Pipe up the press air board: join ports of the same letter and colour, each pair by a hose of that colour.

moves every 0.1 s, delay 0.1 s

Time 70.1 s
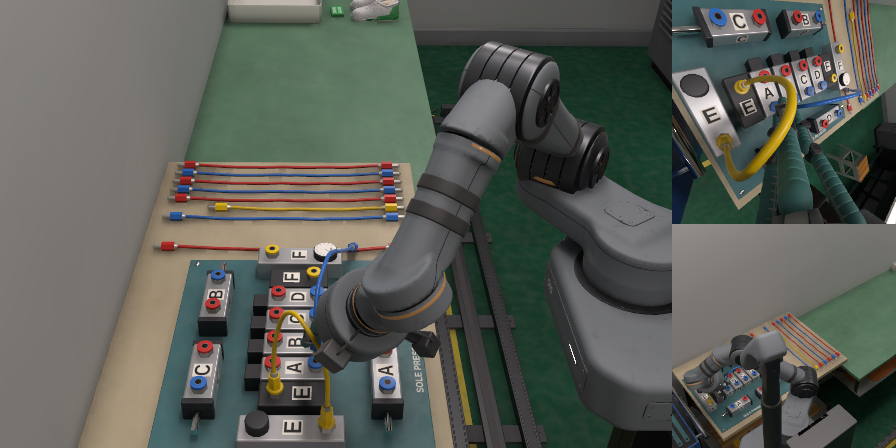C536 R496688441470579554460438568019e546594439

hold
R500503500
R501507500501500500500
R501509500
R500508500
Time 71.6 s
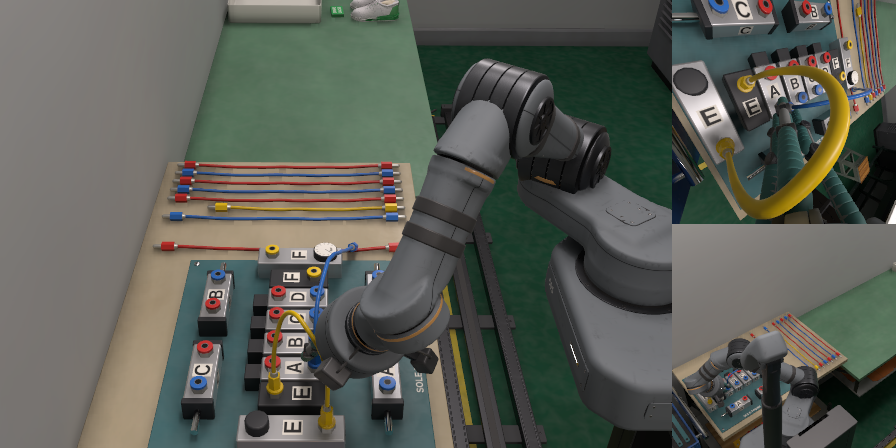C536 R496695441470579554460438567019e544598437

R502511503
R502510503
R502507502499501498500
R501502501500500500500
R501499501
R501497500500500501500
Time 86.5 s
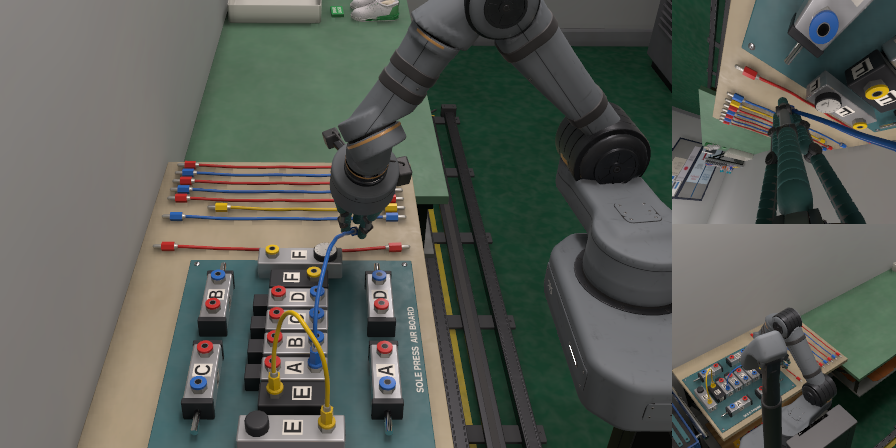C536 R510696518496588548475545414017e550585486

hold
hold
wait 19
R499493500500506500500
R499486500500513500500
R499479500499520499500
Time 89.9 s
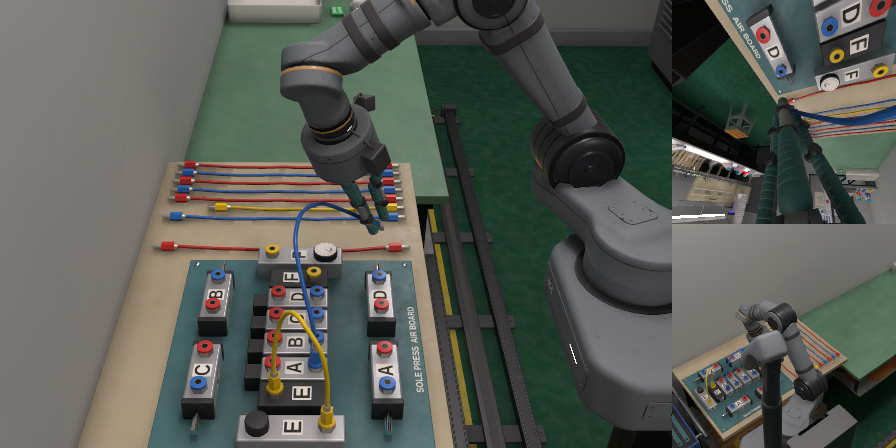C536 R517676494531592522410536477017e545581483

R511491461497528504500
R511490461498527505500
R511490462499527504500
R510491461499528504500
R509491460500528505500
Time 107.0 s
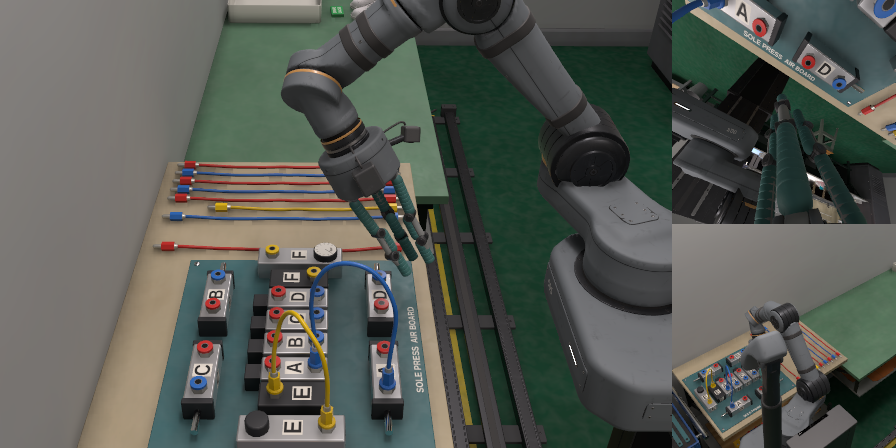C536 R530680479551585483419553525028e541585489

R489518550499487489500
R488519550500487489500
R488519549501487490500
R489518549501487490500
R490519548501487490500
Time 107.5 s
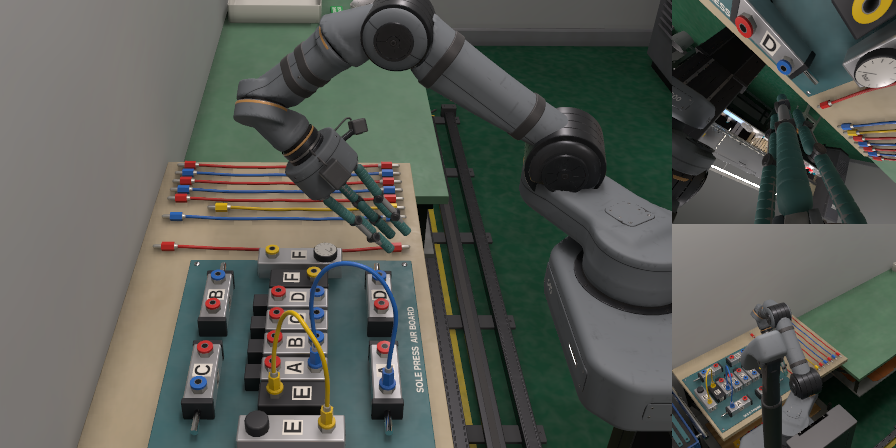C536 R524691508570571495429570504028e516607500

R490520544502487490500
R495521531502490493500
R500520517502494497500
R502513507e501513502
R501505502501498500500e503506500
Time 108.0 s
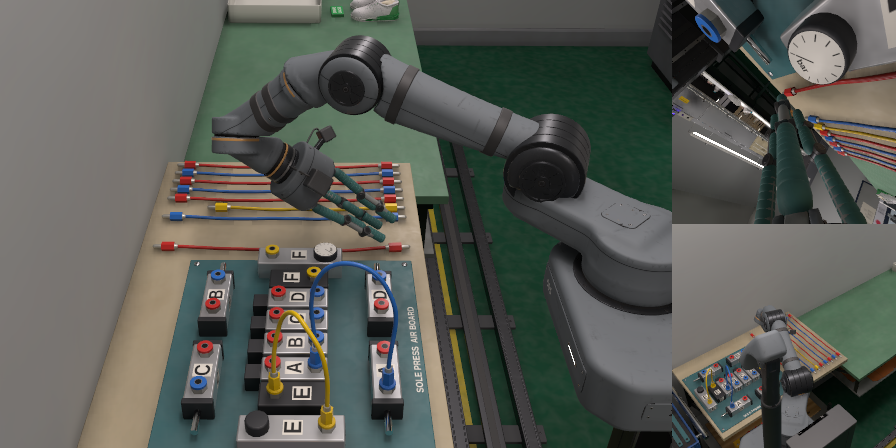C536 R522701525579561506439579494028e509622503

R500501501e499501499
hold
hold
R504504500
R509508499
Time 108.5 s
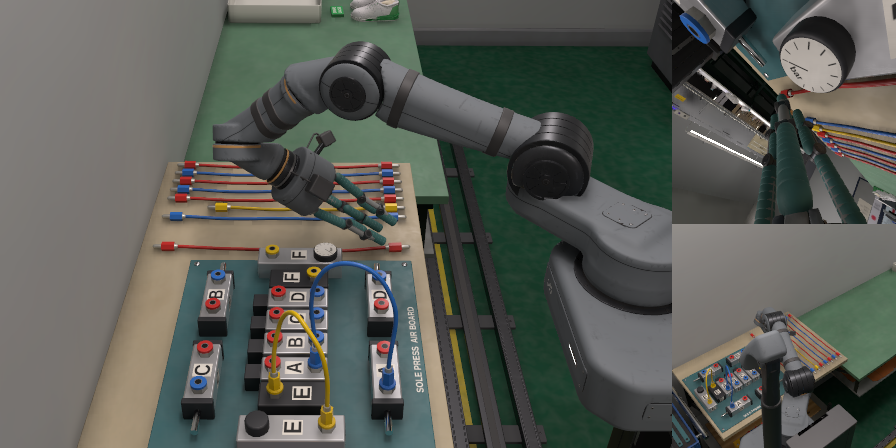C536 R522702525579561508439579493028e509622503

R510511499500501500500
R508512499
R505511499
R503509500500500501472
R501506500
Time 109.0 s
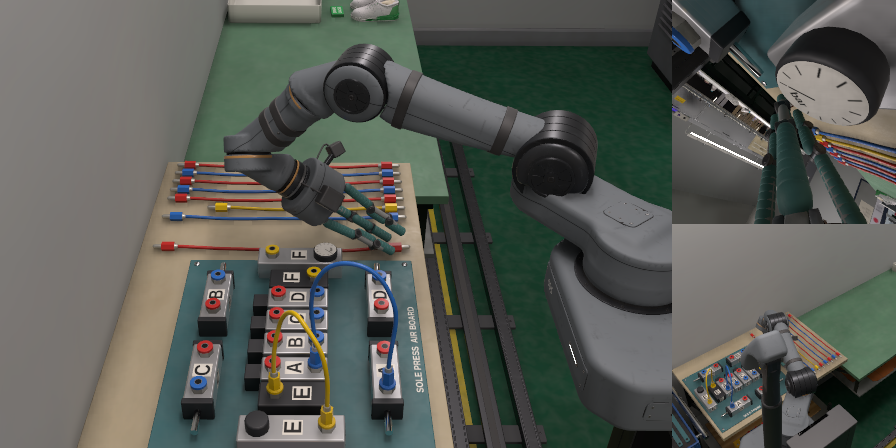C536 R526708524579561507439579494028e510624504

hold
hold
R501503501
R502503501
hold
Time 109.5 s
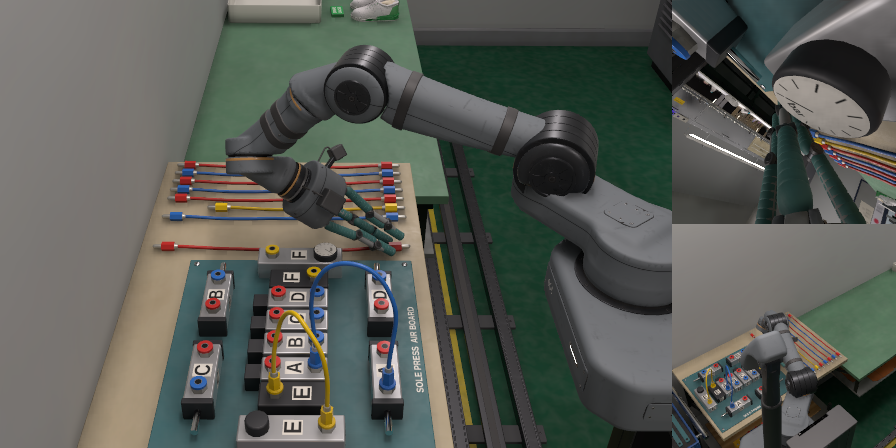C536 R526708524578562507439579494020e510624504

R501501501
R500498501
R499491500
R498484497
R498479495
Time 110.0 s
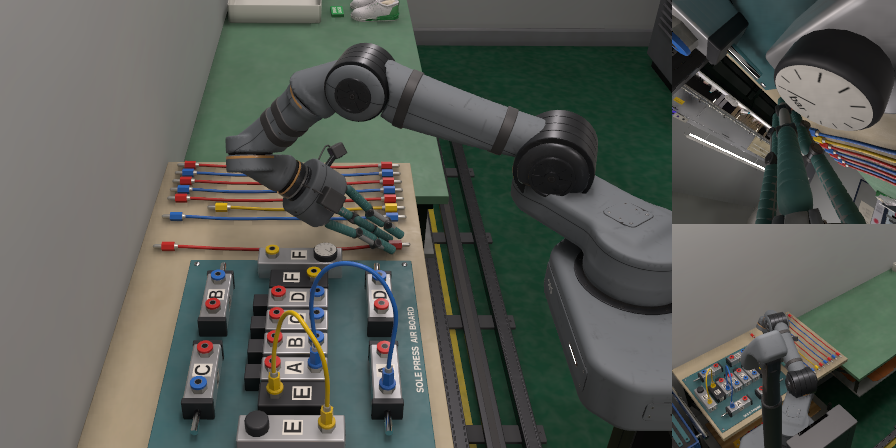C536 R526707524578562507438579494019e510623504

R498479495
R499487498
R500496500
hold
hold
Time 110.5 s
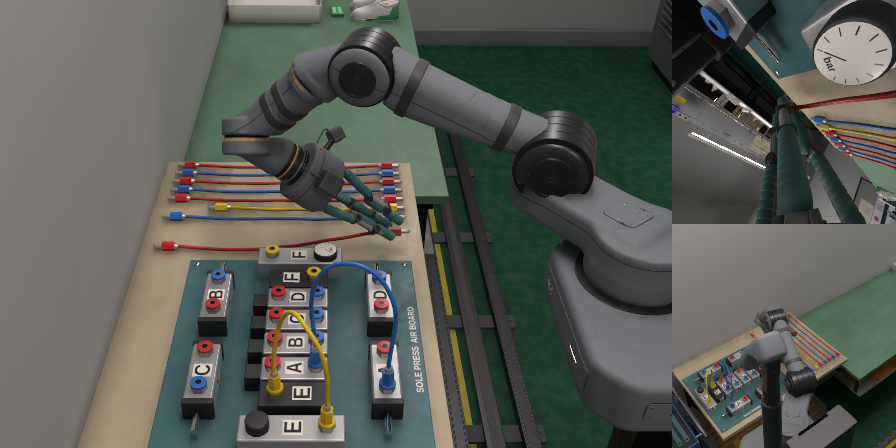C536 R525699523578562507438579494019e511617503

hold
hold
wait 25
R496497495501505503500
R493494488502510506500
R489492482503515510500
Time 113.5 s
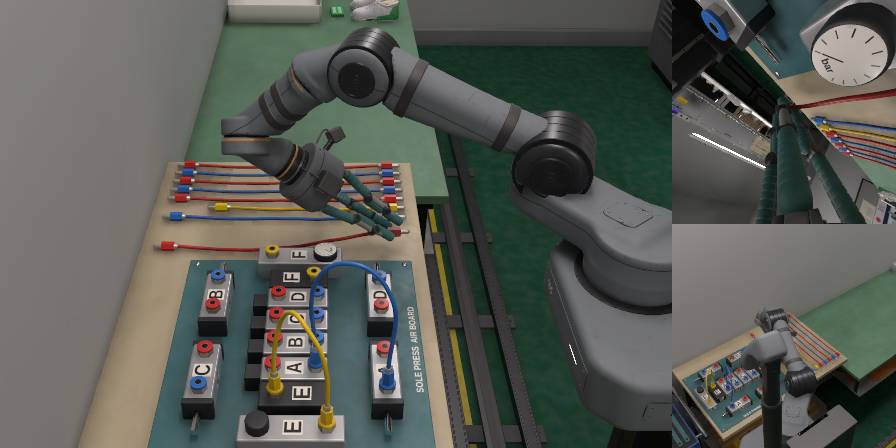C536 R524699522578563505437578496019e511616503

R486490477504519512500e518481503
R484488474505521513500e522480502
R484488473507522514500
R484489472508522513500
R483489472508522512500
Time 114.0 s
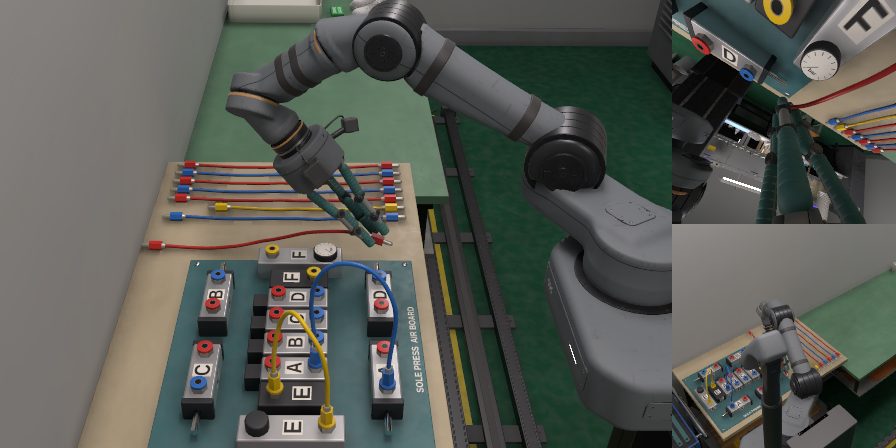C536 R517693510561579489425561527019e521606503

R482489472509521511500
R483489472511521510500
R483489472512520509500
R483489472512520508500
R482489471513520507500
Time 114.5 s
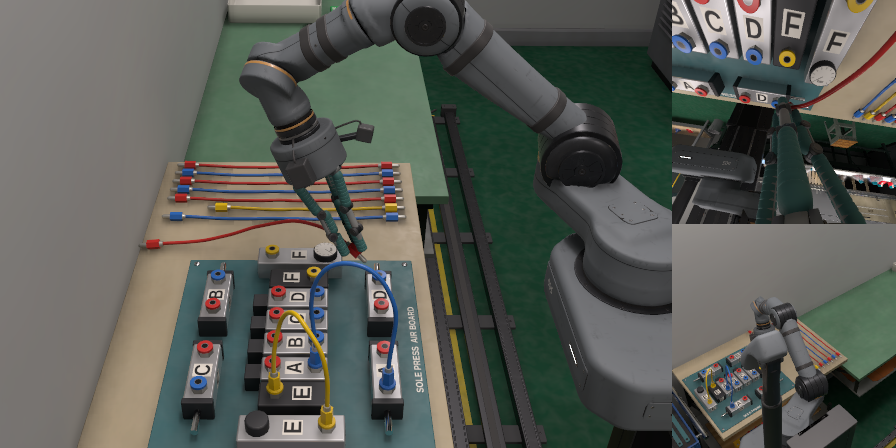C536 R508687494538592487434537565019e531594495

R482489472513520506500
R481490472514519505500
R481490471514519503500
R481490471514519502500
R481490472515519501500
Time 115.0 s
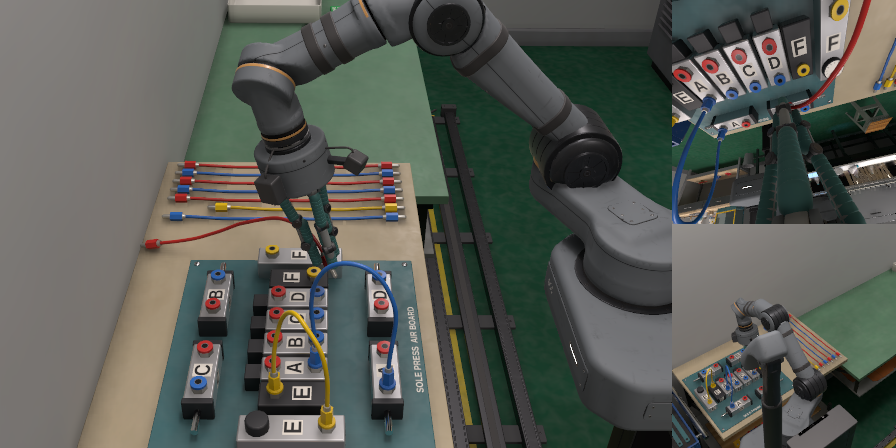C536 R497682479526596500460511591019e533589482

R481491473515519499500
R480492473514518499500e473514469
R481494472514518499500e473517468
R483496471515517500500
R485499470516517501500
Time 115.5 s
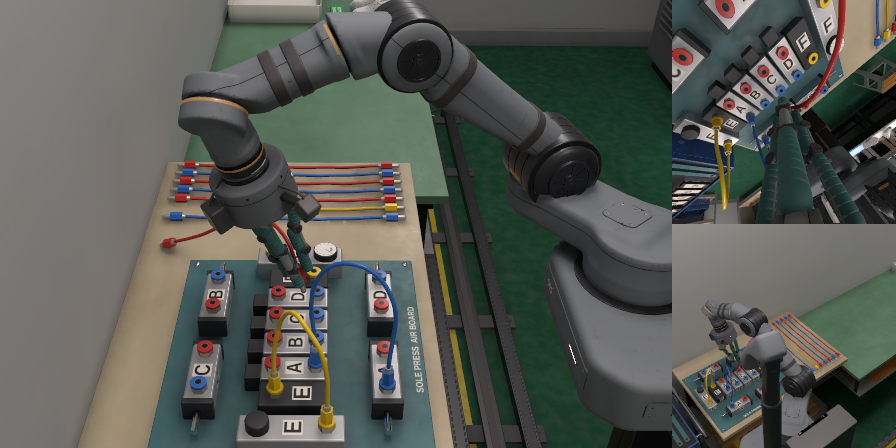C536 R487677464530594517494485599019e520595466

R487502470516516502500
R489506470517515503500
R491510471518515504500
R493515473519514505500
R494519477519511505500
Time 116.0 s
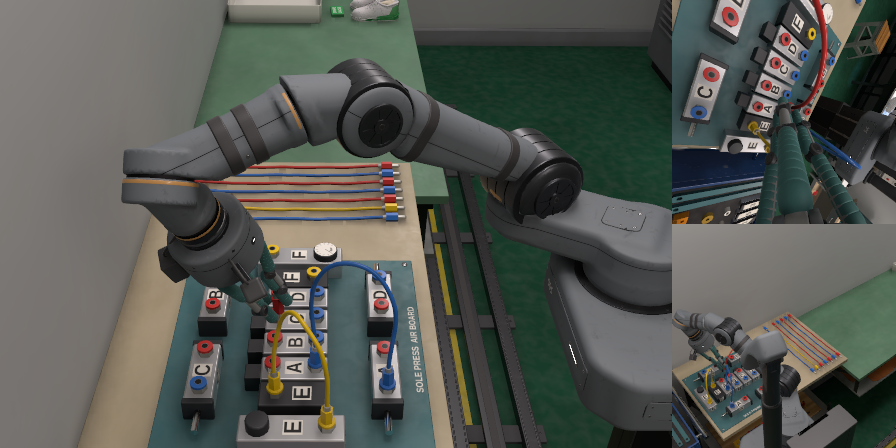C536 R479679446535586537527453584019e506607439

R497521486516506505500
R499521495512502505500
R500513500506500503500
hold
hold
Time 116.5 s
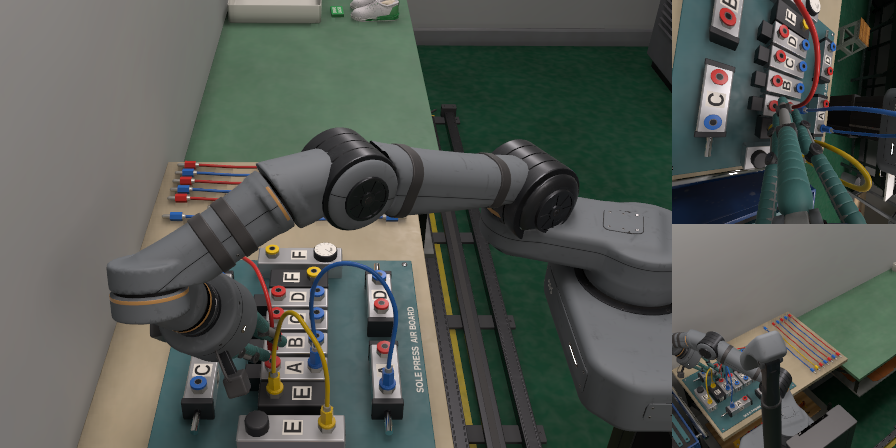C536 R478688441533578553537437569019e503616429

hold
hold
hold
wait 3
R500504500501501500500
R500507500
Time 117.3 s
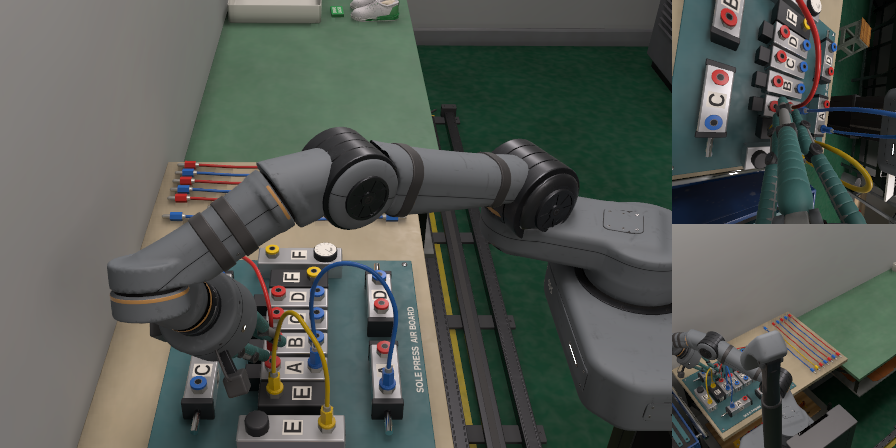C536 R478688441533578553537438569019e503616429

R499508500501500500500
R499508500
R500509500
R500508500
R501506500
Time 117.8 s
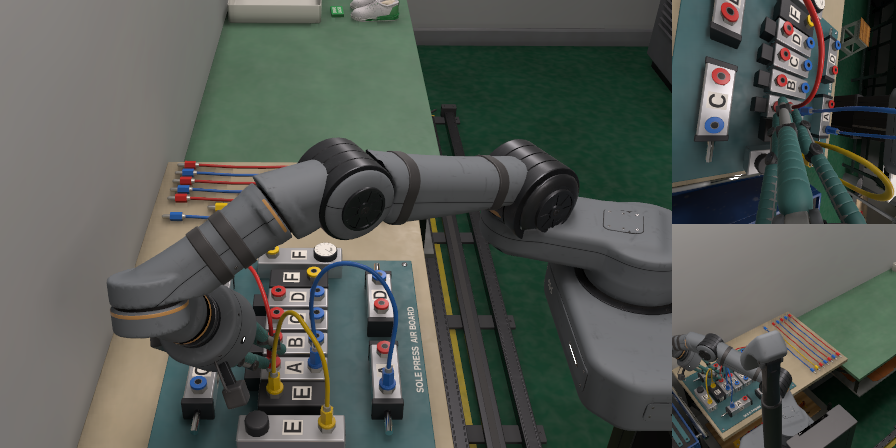C536 R478692441533577554537437568019e503619428

hold
hold
hold
hold
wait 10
R501507500499501499500
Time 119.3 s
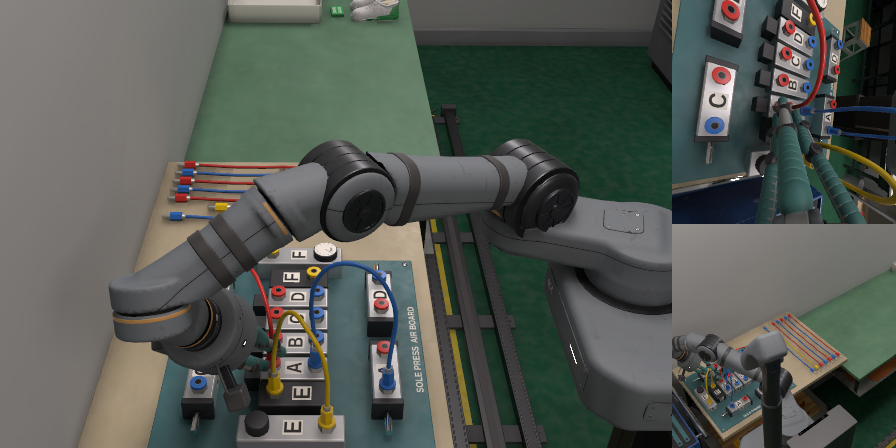C536 R478693441533577554537437568019e503619428

R501512501498501499500e499509505
R501513501e501509506
R501514500497500499500e501507506
R501514500e502506507
R501513500
